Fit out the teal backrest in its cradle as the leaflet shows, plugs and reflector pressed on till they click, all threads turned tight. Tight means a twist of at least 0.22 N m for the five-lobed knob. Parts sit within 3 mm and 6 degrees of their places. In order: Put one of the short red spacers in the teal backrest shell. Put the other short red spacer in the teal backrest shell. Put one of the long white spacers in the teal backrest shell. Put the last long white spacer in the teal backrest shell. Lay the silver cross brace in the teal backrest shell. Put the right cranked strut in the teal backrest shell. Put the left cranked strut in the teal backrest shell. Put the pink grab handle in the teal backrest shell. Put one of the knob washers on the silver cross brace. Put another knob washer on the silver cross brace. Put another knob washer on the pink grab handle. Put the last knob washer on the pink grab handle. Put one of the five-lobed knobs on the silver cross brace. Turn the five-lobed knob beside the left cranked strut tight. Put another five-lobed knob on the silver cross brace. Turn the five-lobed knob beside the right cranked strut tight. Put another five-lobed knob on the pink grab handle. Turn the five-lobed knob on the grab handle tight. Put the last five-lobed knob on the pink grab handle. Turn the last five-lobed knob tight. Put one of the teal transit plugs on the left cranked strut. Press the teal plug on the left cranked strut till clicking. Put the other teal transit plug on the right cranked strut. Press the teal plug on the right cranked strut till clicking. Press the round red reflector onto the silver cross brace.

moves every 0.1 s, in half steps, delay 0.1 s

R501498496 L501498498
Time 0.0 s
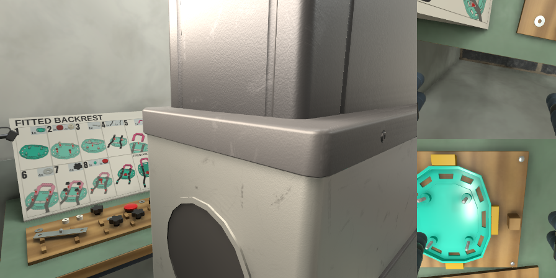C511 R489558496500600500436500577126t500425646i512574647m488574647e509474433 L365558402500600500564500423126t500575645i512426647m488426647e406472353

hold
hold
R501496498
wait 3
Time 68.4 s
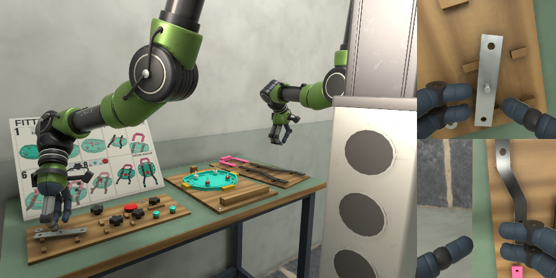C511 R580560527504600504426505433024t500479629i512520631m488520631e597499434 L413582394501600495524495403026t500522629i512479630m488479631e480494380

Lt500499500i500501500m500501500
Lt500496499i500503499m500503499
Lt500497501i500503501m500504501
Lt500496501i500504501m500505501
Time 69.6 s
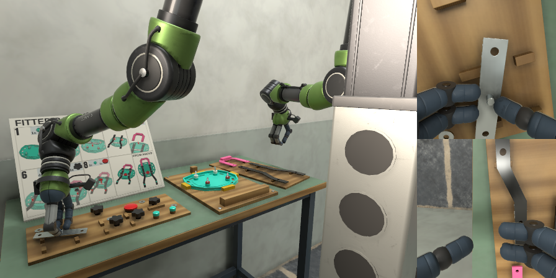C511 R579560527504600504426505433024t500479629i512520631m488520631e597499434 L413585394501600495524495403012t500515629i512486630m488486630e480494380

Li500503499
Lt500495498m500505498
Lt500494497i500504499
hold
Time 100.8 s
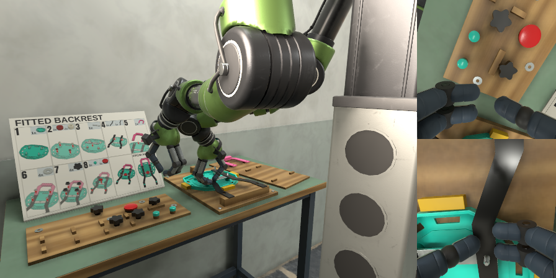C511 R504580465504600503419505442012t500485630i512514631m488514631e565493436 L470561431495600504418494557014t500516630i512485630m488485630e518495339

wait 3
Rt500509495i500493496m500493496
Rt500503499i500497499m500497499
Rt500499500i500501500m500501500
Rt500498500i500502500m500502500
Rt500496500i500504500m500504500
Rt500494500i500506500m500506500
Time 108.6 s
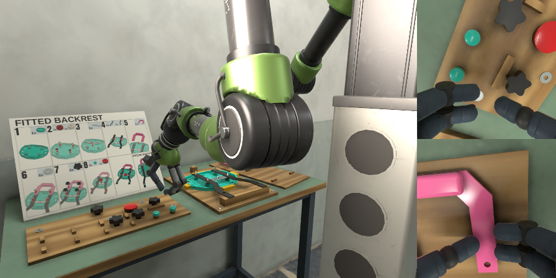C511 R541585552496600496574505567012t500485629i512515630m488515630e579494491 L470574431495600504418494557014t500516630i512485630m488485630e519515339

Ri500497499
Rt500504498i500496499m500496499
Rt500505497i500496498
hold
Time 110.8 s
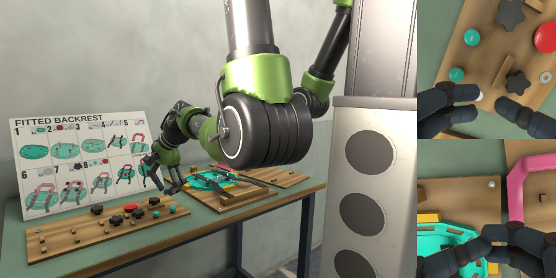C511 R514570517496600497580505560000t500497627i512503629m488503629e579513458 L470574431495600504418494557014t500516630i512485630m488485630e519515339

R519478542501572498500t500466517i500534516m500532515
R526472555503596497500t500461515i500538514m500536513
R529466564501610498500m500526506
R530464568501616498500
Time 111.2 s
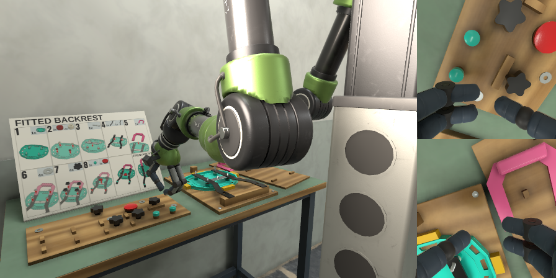C511 R517567525497600499597503523057t500462644i512536646m488536646e582514456 L470574431495600504418494557014t500516630i512485630m488485630e519515339

R528466567501612496500
R524468562501604496500
R519474551501586498500
R515478537502566499500
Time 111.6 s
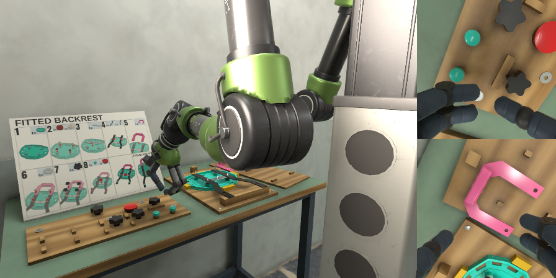C511 R521561536499600500592500460072t500455645i512544646m488544646e582514456 L470574431495600504418494557014t500516630i512485630m488485630e519515339

R511486522502542499500
R507492510
hold
hold
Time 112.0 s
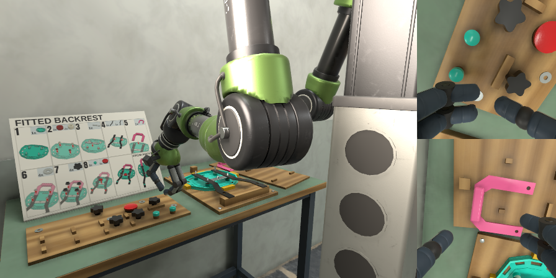C511 R523559540499600500579501439072t500455645i512544646m488544646e582514456 L470574431495600504418494557014t500516630i512485630m488485630e519515339

hold
R510512497500476500500t500501499i500498498m500498498
R522528498500448500500t500510487i500490486m500490486
R537546498501416502500t500512485i500488485m500488485
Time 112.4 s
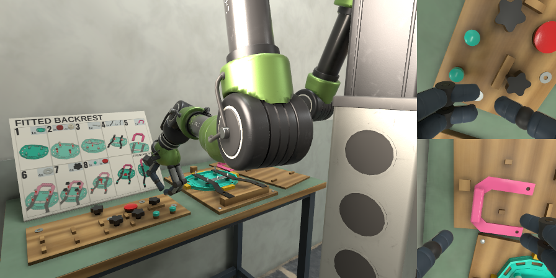C511 R524560540500600500583500444069t500456644i512542645m488542645e583514456 L470574431495600504418494557014t500516630i512485630m488485630e519515339

R544554500501398504500t500511487i500490488m500490488
R546560501500386506500t500511494i500490495m500490495
R546562501500382506500t500500499i500501500m500501500
R544558502500386506500t500505498i500496499m500496499
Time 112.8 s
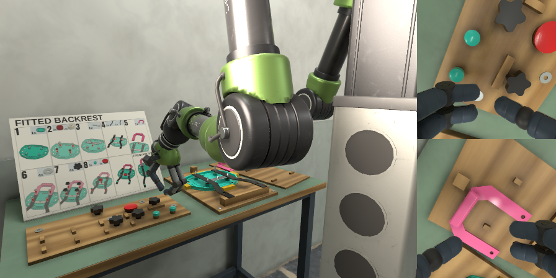C511 R532571540498600499600502508039t500471630i512527631m488527631e584512462 L470574431495600504418494557014t500516630i512485630m488485630e519515339

R539552499500398506500t500501499i500499499m500499499
R531540499499418504500t500506498i500495499m500495499
R524530497499438502500t500503500i500497500m500497500
R514516498498464501500t500502500i500498500m500498500
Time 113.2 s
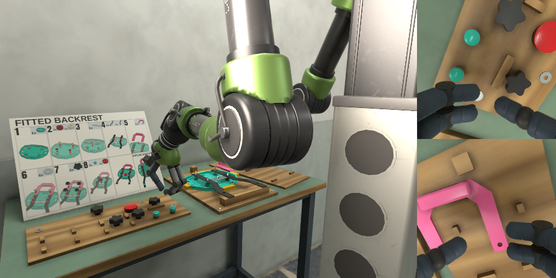C511 R537578540496600498585505553034t500474628i512525630m488525630e583508472 L470574431495600504418494557014t500516630i512485630m488485630e519515339

R508506498500482500500t500506498i500495499m500495499
Rt500501500i500499500m500499500
Rt500504499i500496499m500497499
Rt500498502i500501501m500501501
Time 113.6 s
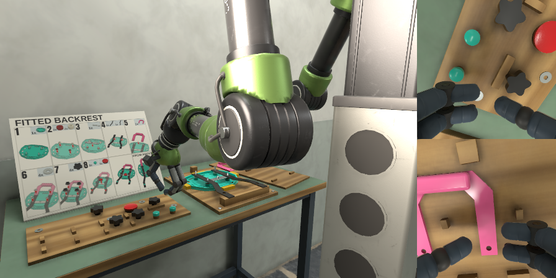C511 R538580540496600497578505563026t500479628i512521630m488522630e583507473 L470574431495600504418494557014t500516630i512485630m488485630e519515339

hold
R500506500
R498522501
R498532501t500499500
R499536498
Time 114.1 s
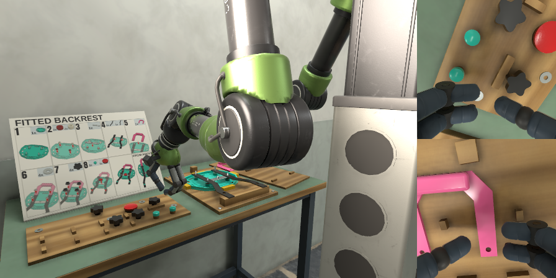C511 R538582540496600497578505563029t500476630i512523631m488523631e582506475 L470574431495600504418494557014t500516630i512485630m488485630e519515339

R501528498
R501516498
hold
hold
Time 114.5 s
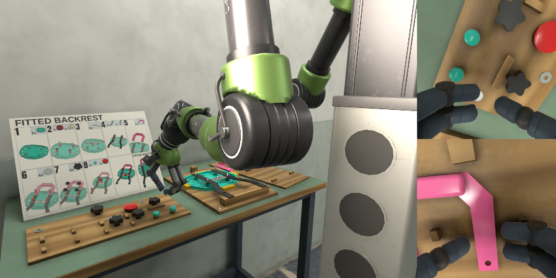C511 R538586540496600497578505563029t500476629i512522630m488523631e582506475 L470574431495600504418494557014t500516630i512485630m488485630e519515339

Rt500505500i500496501m500495500
hold
Rt500505500i500496501m500495500
Rt500505500i500496501m500495500
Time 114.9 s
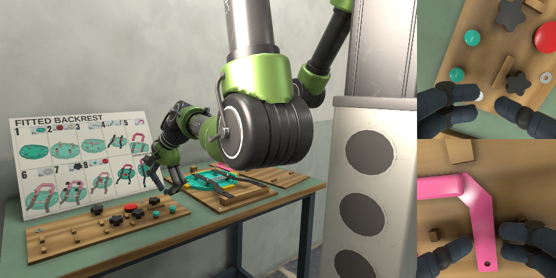C511 R538586541496600497578505563022t500480629i512519630m488519631e582506475 L470574431495600504418494557014t500516630i512485630m488485630e519515339

Rt500505500i500496501m500495500
Rt500505500i500496501m500495500
Rt500505500i500496501m500495500
Rt500499500i500496500m500495500
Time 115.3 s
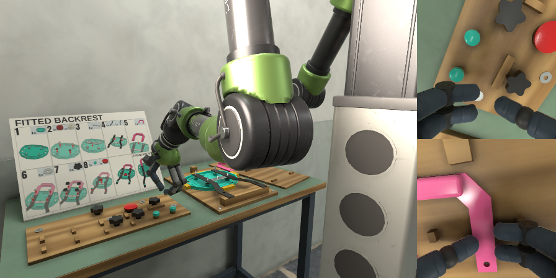C511 R538586541496600497578505563011t500485630i512514630m488513631e582506475 L470574431495600504418494557014t500516630i512485630m488485630e519515339

Rt500498500i500495500m500495500
Ri500495500m500495500
Ri500495500m500495500
Ri500495500m500496500
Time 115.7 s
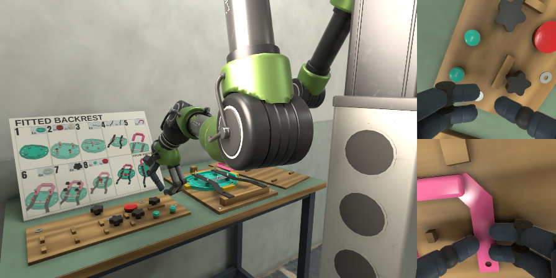C511 R538586541496600497578505563007t500484630i512510631m488507631e582506475 L470574431495600504418494557014t500516630i512485630m488485630e519515339

Ri500495500
Rt500501500i500499500m500499500
Rt500505497i500498498m500497498
Rt500509496i500495497m500495497
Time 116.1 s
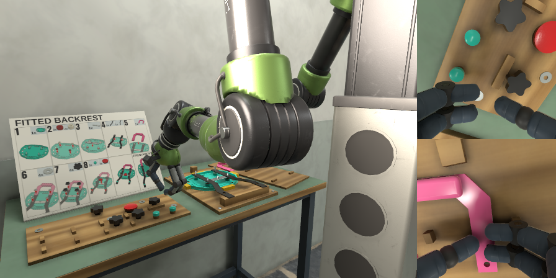C511 R538586541496600497578505563003t500486629i512507630m488504630e582506475 L470574431495600504418494557014t500516630i512485630m488485630e519515339

Rt500509495i500494497m500493496
R501502496t500507496i500494497
Rt500505498i500495498
R501498496t500500501i500499501m500499500
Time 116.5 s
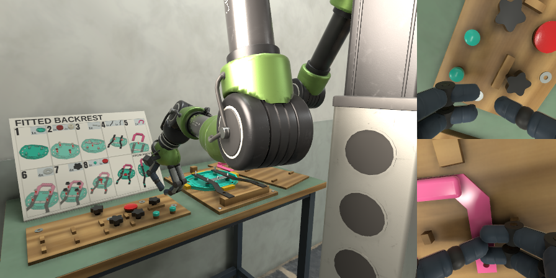C511 R538586541496600497578505563000t500493626i512502627m488500628e582506475 L470574431495600504418494557014t500516630i512485630m488485630e519515339

Rt500497503i500502502m500503501
Ri500502502m500502501
R499498498
Rt500501500i500500501m500499500
Rt500504497i500497499m500497498
Rt500507495i500495497m500495497
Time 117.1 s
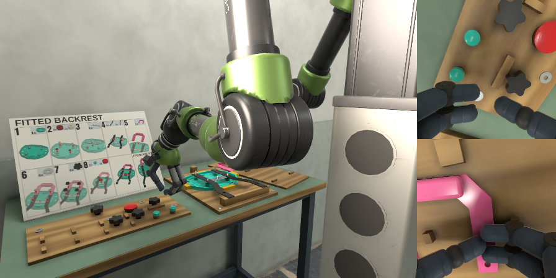C511 R538586540496600497578505563000t500492627i512503629m488501629e582506475 L470574431495600504418494557014t500516630i512485630m488485630e519515339

Rt500506496
Rt500501500i500499500m500499500
R501496498t500498502i500501501m500501501
R503482495t500495502i500506502m500506501
R505468490t500489502i500515502m500515502
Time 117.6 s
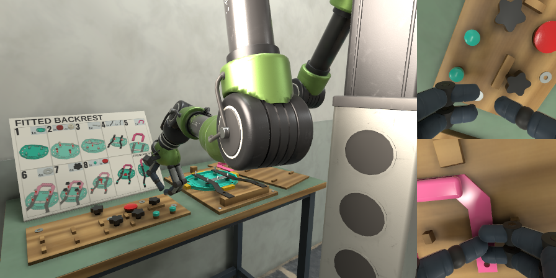C511 R538586540496600497578505563000t500491628i512503629m488502629e582506475 L470574431495600504418494557014t500516630i512485630m488485630e519515339

R508462485500498500500t500485502i500519501m500520501
R510468483i500516501m500517501
R508478485m500510500
R505490490498498501500t500497500i500504500
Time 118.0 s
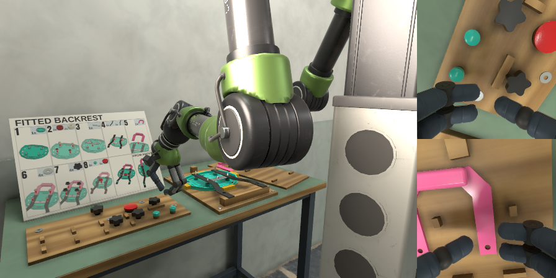C511 R539580538496600497577505563028t500477630i512522631m488522631e584508471 L470574431495600504418494557014t500516630i512485630m488485630e519515339

hold
hold
hold
hold
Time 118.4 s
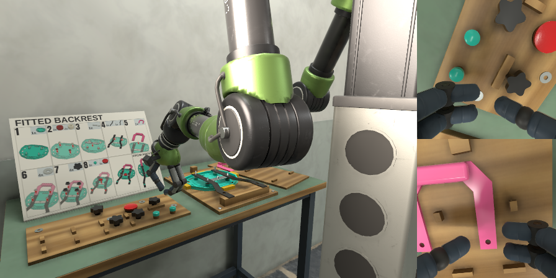C511 R540580538496600496577506564030t500476629i512523631m488523631e584508471 L470574431495600504418494557014t500516630i512485630m488485630e519515339

R499514498
R499528498
R499540498
R500536500502500501500
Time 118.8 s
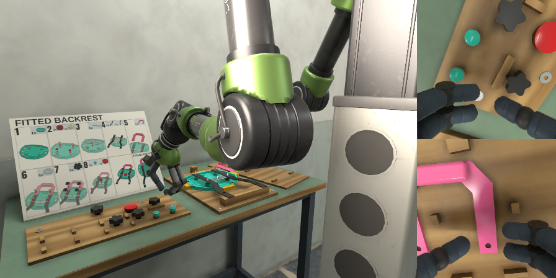C511 R539585538496600496577506564030t500476629i512523631m488523631e583508472 L470574431495600504418494557014t500516630i512485630m488485630e519515339

R501524498
hold
R501504498
Rt500504500i500496501m500496500
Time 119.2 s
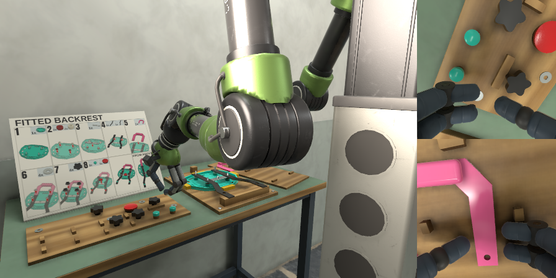C511 R539587538495600497577506564030t500476629i512523630m488523631e583508473 L470574431495600504418494557014t500516630i512485630m488485630e519515339

Rt500505500m500495500
Rt500505500i500495500m500495500
R499498498t500505500i500495500m500495500
Rt500505500i500495500m500495500
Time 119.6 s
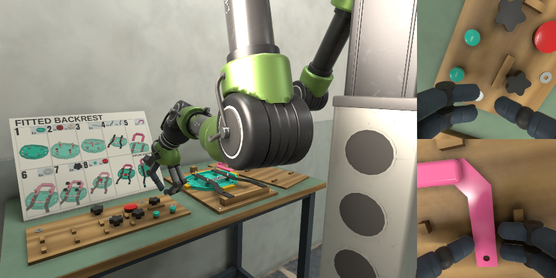C511 R539587538495600497577506564018t500482629i512517631m488517631e583507473 L470574431495600504418494557014t500516630i512485630m488485630e519515339

Rt500505500i500495500m500495500
Rt500505500i500495500m500495500
Rt500501499i500499499m500499499
Rt500502498i500498498m500498498
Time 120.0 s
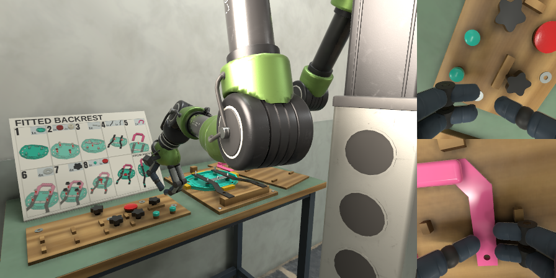C511 R539587538495600497577506564012t500485630i512515631m488515631e583507473 L470574431495600504418494557014t500516630i512485630m488485630e519515339

R501498498
R499494498t500504498i500496499m500497499
Rt500505498m500496499
hold
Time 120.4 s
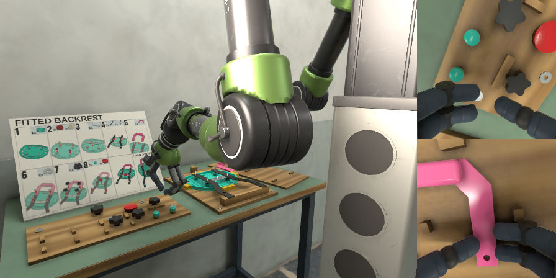C511 R539586538495600497577506564012t500485629i512514631m488514630e583508472 L470574431495600504418494557014t500516630i512485630m488485630e519515339

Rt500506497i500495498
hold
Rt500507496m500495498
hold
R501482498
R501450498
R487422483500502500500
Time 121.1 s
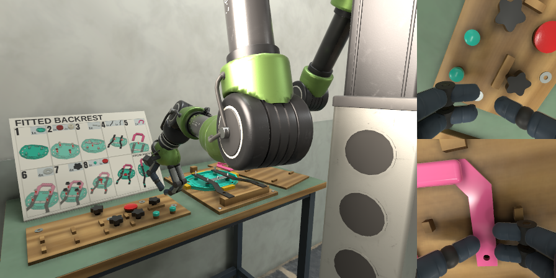C511 R539584538495600497577506564012t500485629i512514631m488514631e584508472 L470574431495600504418494557014t500516630i512485630m488485630e519515339

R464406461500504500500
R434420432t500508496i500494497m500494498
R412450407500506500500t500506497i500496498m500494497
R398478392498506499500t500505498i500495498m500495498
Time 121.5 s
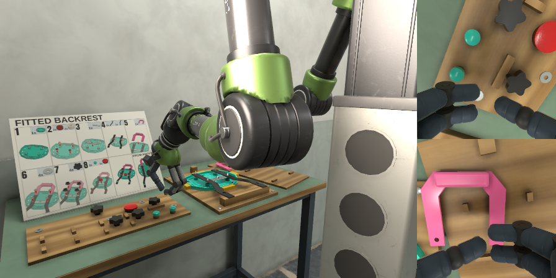C511 R528570527496600497579505562000t500493625i512508628m488508628e583512463 L470574431495600504418494557014t500516630i512485630m488485630e519515339

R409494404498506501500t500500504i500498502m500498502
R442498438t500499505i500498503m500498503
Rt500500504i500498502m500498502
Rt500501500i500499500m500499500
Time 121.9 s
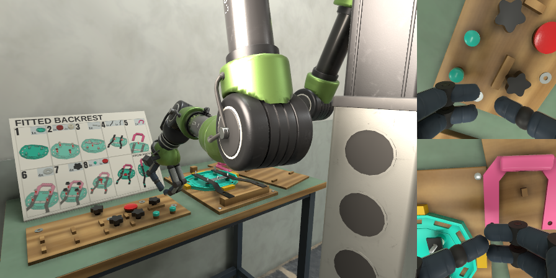C511 R519570517496600497580505560000t500493629i512506630m488506630e582514456 L470574431495600504418494557014t500516630i512485630m488485630e519515339

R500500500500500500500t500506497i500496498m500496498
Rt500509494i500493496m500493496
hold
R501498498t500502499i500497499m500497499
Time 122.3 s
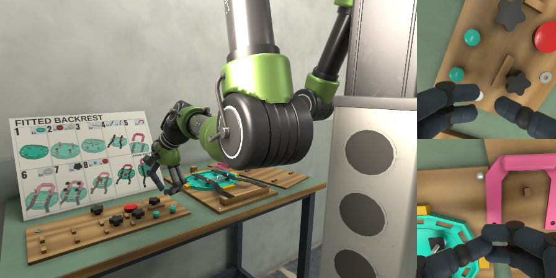C511 R519570517496600497580505560000t500497627i512503629m488503629e582514456 L470574431495600504418494557014t500516630i512485630m488485630e519515339

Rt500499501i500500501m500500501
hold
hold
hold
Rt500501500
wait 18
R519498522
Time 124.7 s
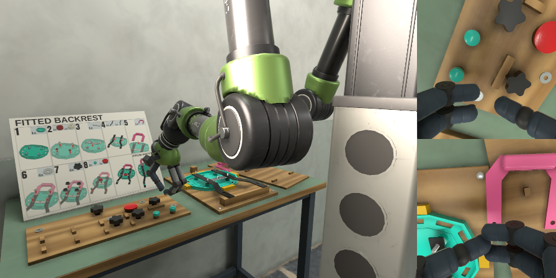C511 R519570517496600497580505560000t500495629i512504631m488504631e582514456 L470574431495600504418494557014t500516630i512485630m488485630e519515339

R540498545499502502500t500496500i500504500m500504500
R566500575497504503500t500487501i500513501m500513501
R578504588495506506500t500483500i500518500m500518500
R575520586t500485500
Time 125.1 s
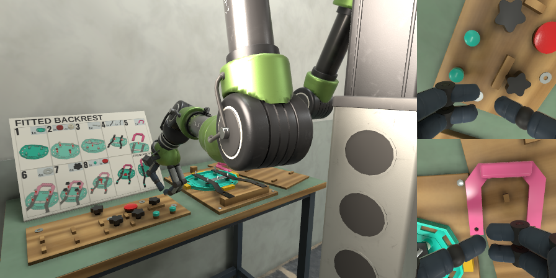C511 R527570527494600495581508559013t500484630i512515631m488515631e583512462 L470574431495600504418494557014t500516630i512485630m488485630e519515339

R562540569497504503500
R541552542
R520550519
R508532506
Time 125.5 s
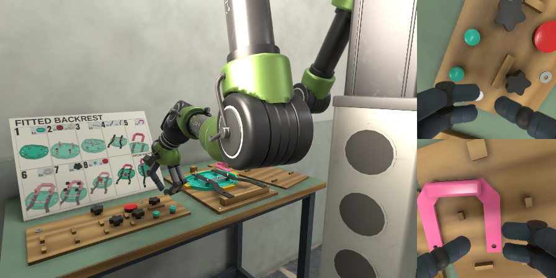C511 R535578536492599493582510557030t500476629i512523631m488523631e584509470 L470574431495600504418494557014t500516630i512485630m488485630e519515339

hold
hold
hold
R501514496
R502530493
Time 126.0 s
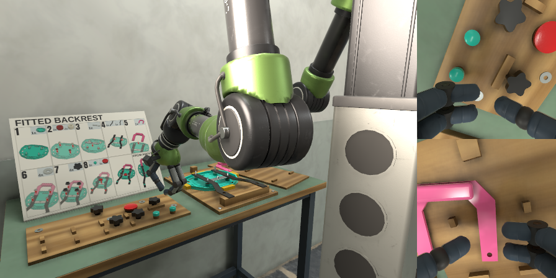C511 R536580536493600494582510557030t500476629i512523631m488523631e584509470 L470574431495600504418494557014t500516630i512485630m488485630e519515339

R502540493502502499500
R501538496
R501524498
hold
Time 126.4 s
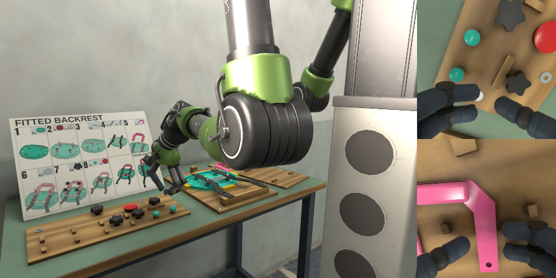C511 R536586536493600495582509556030t500476629i512523631m488523631e583508471 L470574431495600504418494557014t500516630i512485630m488485630e519515339

hold
Rt500504500i500496500m500496500
Rt500505500i500495500m500495500
Rt500505500
